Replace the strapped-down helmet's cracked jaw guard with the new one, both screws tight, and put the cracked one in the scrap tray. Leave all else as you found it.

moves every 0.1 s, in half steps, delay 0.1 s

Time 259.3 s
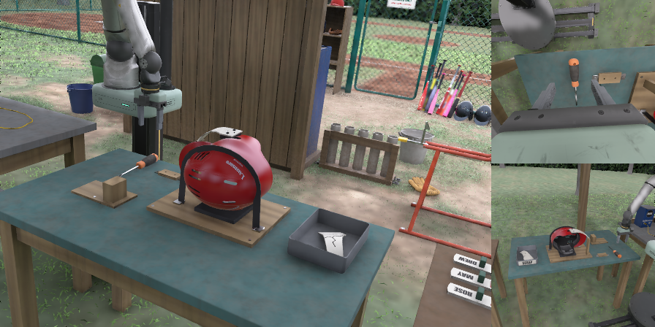C521 R422625648500600500589500454070e380492677

hold
R501500498
hold
hold
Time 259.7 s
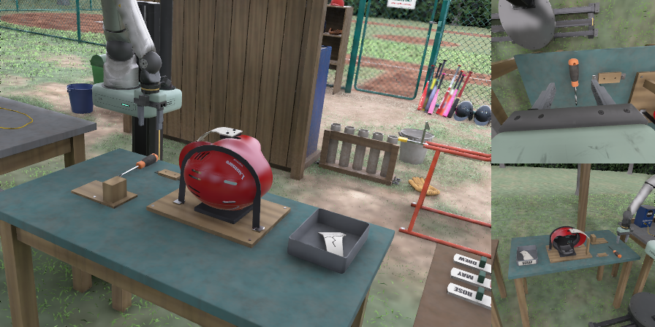C521 R422625648500600500589500454070e380492677

hold
hold
hold
hold
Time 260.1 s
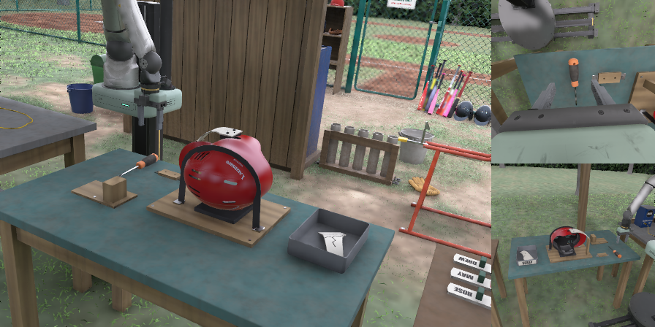C521 R422625648500600500589500454070e380492677

done
